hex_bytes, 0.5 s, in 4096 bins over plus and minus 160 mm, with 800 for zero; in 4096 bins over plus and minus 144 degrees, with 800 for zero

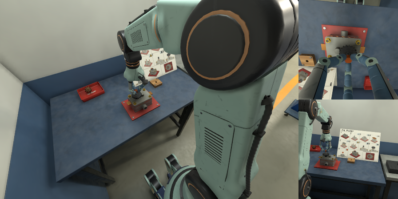R -72 412 424, -1 100 0, -99 -1 -13, 13, tips 0 -14 147, 12 7 147, -14 8 147. Camera 554, 0 76 65, 100 0 0

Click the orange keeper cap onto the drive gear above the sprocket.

8057F18767FF807800FF5800800800800800800800800800
